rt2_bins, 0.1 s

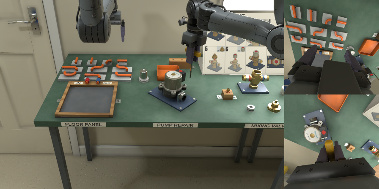R 262 -108 174, 0 0 -100, 65 -76 0, 21. L 450 240 186, 0 0 -100, 0 -100 0, 94. Base. Camera -767 89 701, 83 1 -56, 1 -100 0

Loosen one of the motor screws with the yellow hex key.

0 123 133 125 128 128 132 215 128 128 128 128 128 128 0 128 128 128
